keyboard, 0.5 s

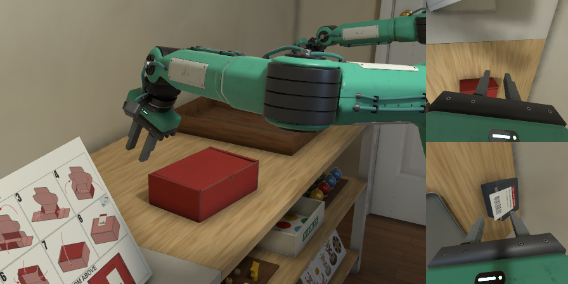R 288 539 2239, -60 68 41, -57 -73 38, 54. L -146 463 1191, -33 91 25, -72 -42 55, 30. Base. Camera 664, 1 35 94, 100 -2 0

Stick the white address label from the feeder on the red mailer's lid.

R> a38 f28 w22 e1 L> a1
